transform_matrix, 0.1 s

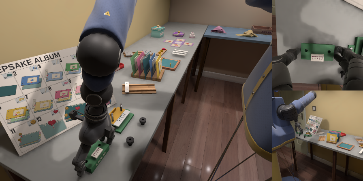R 580 274 26, 17 0 -99, 1 -100 1, 114, tips 0 -69 177, 15 67 178, -15 67 178. Base. Camera 303 552 509, 36 -77 -54, -90 -43 1
matrix: 0.985 0.014 0.172 0.580 0.014 -1.000 -0.003 0.274 0.172 0.006 -0.985 0.026; gripper: 0.114; thumb: 0.000 -0.069 0.177; index: 0.015 0.067 0.178; middle: -0.015 0.067 0.178
base: 0.000 0.000 0.000

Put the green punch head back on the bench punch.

matrix: 0.985 0.013 0.172 0.580 0.014 -1.000 -0.003 0.274 0.172 0.006 -0.985 0.027; gripper: 0.105; thumb: 0.000 -0.061 0.177; index: 0.015 0.062 0.178; middle: -0.015 0.060 0.178
